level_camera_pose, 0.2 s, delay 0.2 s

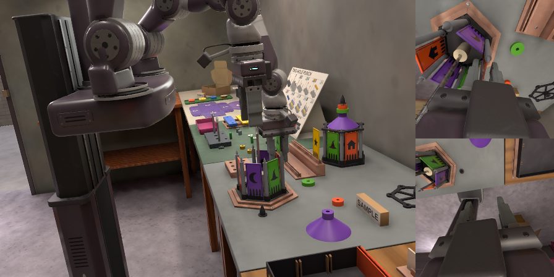R 75 179 759, 0 100 0, 15 0 -99, 52. L 169 366 1006, 0 100 0, 99 0 12, 26. Base. Camera 475, -3 27 96, 99 11 0
R519545440500600500515500401052 L542592502500600500599500512026 B500500500

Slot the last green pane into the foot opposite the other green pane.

L542587502
